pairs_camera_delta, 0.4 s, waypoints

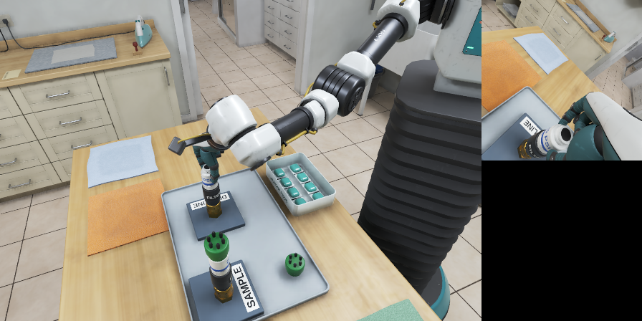R -77 28 735, 5 77 64, -53 -52 67, 22, tips 15 21 124, 15 72 126, 7 45 62, -10 42 56, -22 42 51. Base. Camera 656, -5 -77 -64

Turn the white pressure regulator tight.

position x=-1 y=+0 z=+1 rotation rx=-1.5 ry=-26.2 rz=-21.8 grip=+3 thumb thumb_x=+0 thumb_y=-3 thumb_z=+0 index index_x=+0 index_y=+3 index_z=+0 middle middle_x=+0 middle_y=-1 middle_z=+6 ring ring_x=+0 ring_y=+0 ring_z=+3 little little_x=+1 little_y=-3 little_z=+2 | base forward=+0 left=+0 turn_left=+0.0
